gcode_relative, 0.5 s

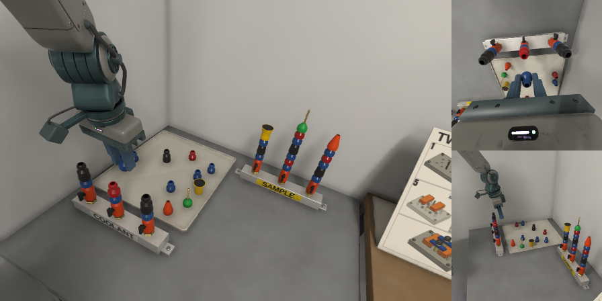R 460 116 987, 17 -3 -99, 16 99 0, 23. Base. Camera 133 -151 1335, 79 14 -60, 27 -95 14

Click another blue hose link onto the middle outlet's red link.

G91 G1 X-34.3 Y2.8 Z-0.5 A0.0 B0.0 C0.0 S0.3
